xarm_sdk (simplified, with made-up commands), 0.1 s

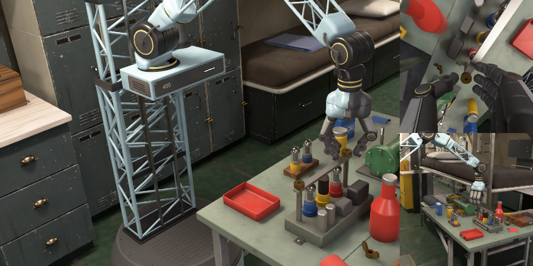R 854 40 167, 1 0 -100, -87 -49 -1, 33, tips 0 -29 176, 30 26 178, 0 27 178, -30 27 178. Camera 1500 -961 826, -70 55 -45, 65 76 -9
arm.set_servo_cartesian([854.1, 40.2, 167.3, -179.7, -0.1, -61.0])
arm.set_gripper_position(183)
arm.move_thumb(0.0, -29.1, 176.2)
arm.move_index(30.3, 26.4, 178.0)
arm.move_middle(0.0, 26.9, 178.4)
arm.move_ring(-30.3, 26.7, 178.4)

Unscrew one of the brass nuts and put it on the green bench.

arm.set_servo_cartesian([853.2, 40.6, 167.1, -179.7, -0.1, -60.1])
arm.set_gripper_position(137)
arm.move_thumb(0.0, -24.2, 176.2)
arm.move_index(30.3, 22.4, 178.0)
arm.move_middle(0.0, 21.9, 178.4)
arm.move_ring(-30.3, 21.7, 178.4)
